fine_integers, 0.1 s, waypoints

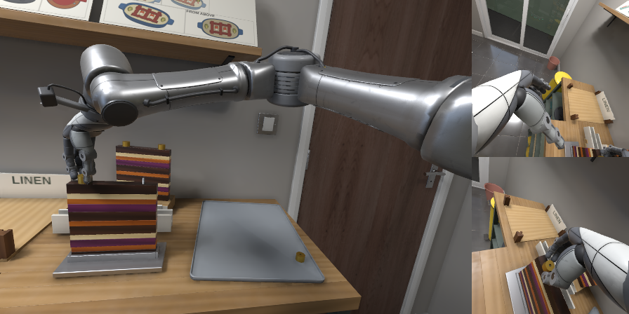R 741 -25 216, -1 -1 -100, 100 10 -1, 31, tips 15 27 134, 25 74 135, 6 75 135, -11 75 132. L 575 230 370, 64 -49 -59, -36 -87 34, 104, tips 9 10 133, 25 -112 135, 7 -113 135, -11 -113 131. Base. Camera 195 89 386, 66 -72 -21, -72 -69 9
74086,-2456,21642,21061,23238,-239,3139,1469,2668,13357,2469,7402,13512,639,7451,13478,-1139,7471,13160,57482,22963,37047,24307,-2757,10705,10370,877,988,13310,2491,-11247,13484,651,-11254,13532,-1136,-11326,13128,0,0,0

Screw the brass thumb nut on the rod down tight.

74041,-2610,21706,12679,28835,-65,3150,1437,2684,13355,2473,7428,13509,641,7471,13485,-1137,7544,13158,57466,22956,37059,24319,-2763,10723,10370,877,986,13311,2493,-11249,13484,651,-11251,13532,-1136,-11326,13128,-3,-8,-5
